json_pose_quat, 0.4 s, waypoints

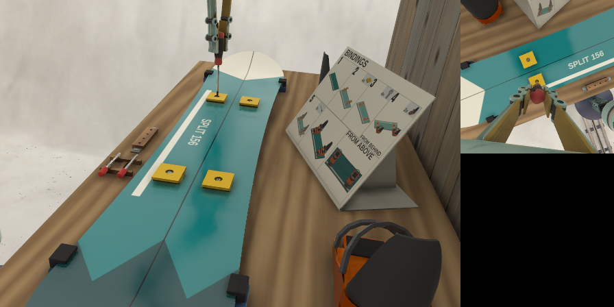R 546 -626 184, -3 -3 -100, -85 53 1, 32. Base. Camera -764 -834 483, 88 10 -46, 14 -99 7
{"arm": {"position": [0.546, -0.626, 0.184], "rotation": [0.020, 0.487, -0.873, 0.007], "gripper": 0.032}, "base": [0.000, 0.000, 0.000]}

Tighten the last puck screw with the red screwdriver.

{"arm": {"position": [0.543, -0.625, 0.185], "rotation": [0.016, 0.740, -0.672, 0.010], "gripper": 0.023}, "base": [0.000, 0.001, 0.000]}
